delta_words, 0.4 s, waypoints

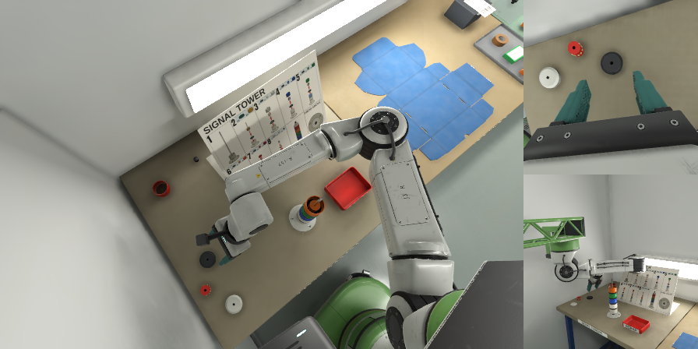R -102 759 46, -43 87 -27, -52 0 85, 64. Base. Camera 860, 2 94 33, 100 -2 0

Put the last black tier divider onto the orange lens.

R left 46 down 81 near 27 tipaway 0 B500500500
